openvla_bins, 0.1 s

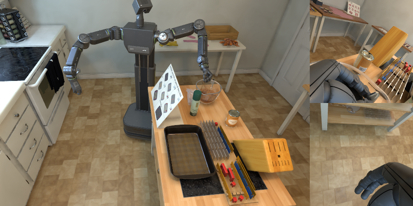R -627 -97 1558, -40 42 82, 62 78 -9, 30, tips 13 18 105, 20 60 105, 5 61 105, -8 34 55, -18 33 50. L 381 -169 1462, -49 81 -33, -87 -43 26, 0, tips 15 -32 104, 20 -41 104, 5 -41 104, -9 -36 47, -18 -36 43. Base. Camera 1894, 3 -77 -64

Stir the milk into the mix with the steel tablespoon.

128 128 128 128 128 128 95 128 128 128 128 128 128 128 128 128 128 128 128 128 128 128 125 135 120 128 128 128 0 128 128 128 128 128 128 128 129 127 128 128 128 128 128 128 128 128 128
